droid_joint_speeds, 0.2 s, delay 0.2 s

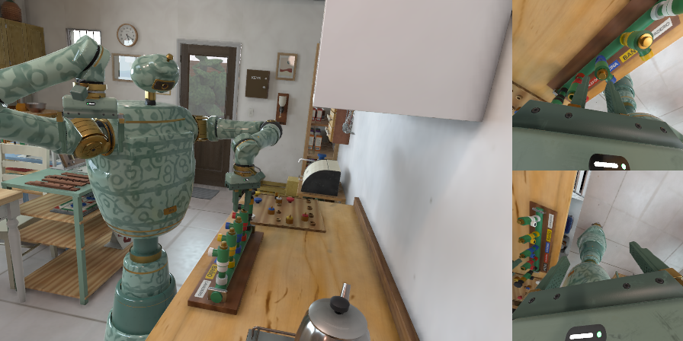R joints 151 75 -103 126 -115 154 -157, 252 -332 442, 0 0 -100, -50 -87 0, 110. L joints 98 27 -96 108 125 -103 84, 408 81 215, 0 0 -100, -48 -88 0, 30. Torso joints 442. Base. Camera 999 -735 619, -53 80 -26, 82 57 8

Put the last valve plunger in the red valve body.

[0.01, 0.01, -0.01, 0.00, -0.02, 0.01, -0.02, 0.00, -0.11, 0.72, -0.02, 0.34, -0.15, 0.00, -0.37, 0.73, 0.000, 0.000, 0.000, 0.00]
